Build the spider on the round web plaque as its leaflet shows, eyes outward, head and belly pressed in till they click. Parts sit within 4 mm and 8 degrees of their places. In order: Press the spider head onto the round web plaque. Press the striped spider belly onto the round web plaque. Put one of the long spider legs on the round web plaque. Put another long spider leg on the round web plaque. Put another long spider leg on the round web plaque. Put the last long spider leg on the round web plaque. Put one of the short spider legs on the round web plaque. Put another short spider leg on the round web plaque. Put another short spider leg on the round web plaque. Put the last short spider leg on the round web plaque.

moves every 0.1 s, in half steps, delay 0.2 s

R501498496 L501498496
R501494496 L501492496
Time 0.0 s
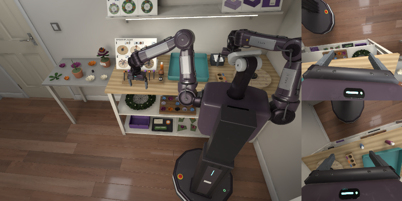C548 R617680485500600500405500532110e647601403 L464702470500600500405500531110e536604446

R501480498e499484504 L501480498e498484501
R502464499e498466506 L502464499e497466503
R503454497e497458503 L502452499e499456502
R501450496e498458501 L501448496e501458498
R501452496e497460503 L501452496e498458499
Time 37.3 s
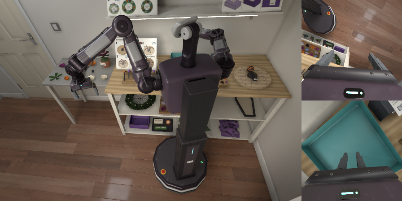C548 R578725594519596522575500434026e602642517 L388681430500600500402500479110e462583446

hold
R505500497
R507500496
hold
hold
hold
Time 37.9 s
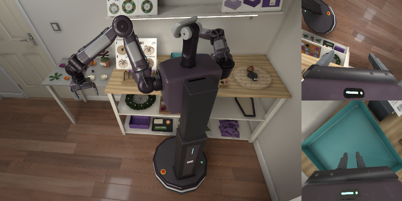C548 R578725594520596522575500434026e603643517 L388681430500600500402500479110e462583446

hold
B501503506
B502509517
B502517530
B503524542
B504530553
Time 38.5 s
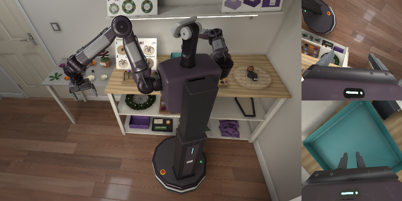C548 R567725596518596523578500438026e594643520 L385681423500600500403500474110e457583442

B504534562
R501498496500500500500 B504537568
B504539572
B504541574
B504541574
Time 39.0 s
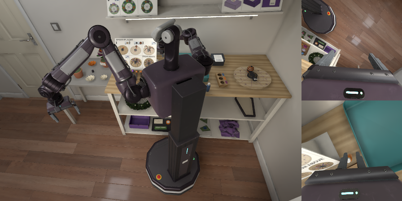C548 R503725593512596526591500458026e549643526 L367681382500600500412500452110e434583418

B505538570
B504535565
B504532558
B503527548
B503520537
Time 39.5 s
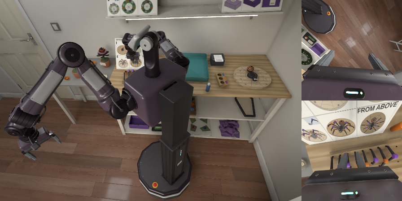C548 R437725573505596529599500483026e499643521 L361682334500600500428500431110e416583386

R506500502 B502513525
B501506512
hold
hold
hold
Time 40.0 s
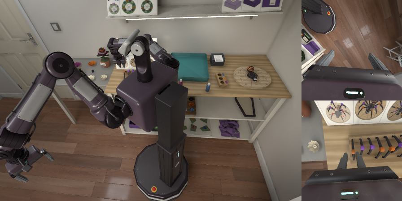C548 R419725563503596529600500491026e484643516 L362681319500600500434500425110e413583376

hold
hold
hold
hold
hold
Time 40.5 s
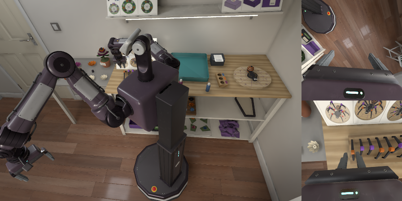C548 R419725563503596529600500491026e484643516 L362682319500600500434500425110e412583375

hold
hold
hold
R504514501
R507534504
R509552506
